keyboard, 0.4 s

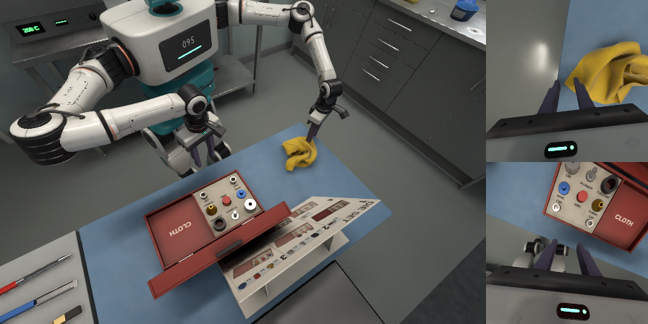R -120 641 438, 0 100 0, -69 0 -73, 50. L 326 769 654, 0 100 0, -63 0 -77, 35. Base. Camera 783, 2 83 55, 100 -2 0

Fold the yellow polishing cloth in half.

L> f2 x17
